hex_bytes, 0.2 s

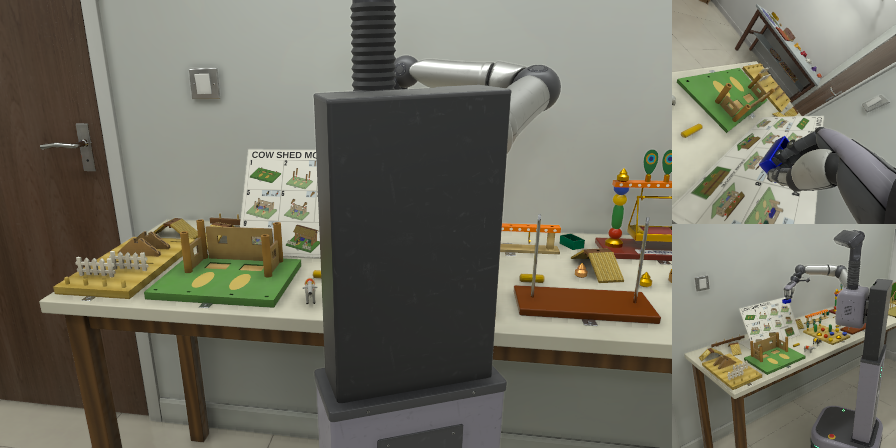R 58 244 1289, 0 100 0, -97 0 25, 0, tips 13 34 105, 20 46 106, 6 46 106, -8 35 51. Base. Camera 1296, -1 32 95, 100 3 0

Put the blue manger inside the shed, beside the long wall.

91EA137EB8157F17D7FFF800800800800800800800800800800800800800800800
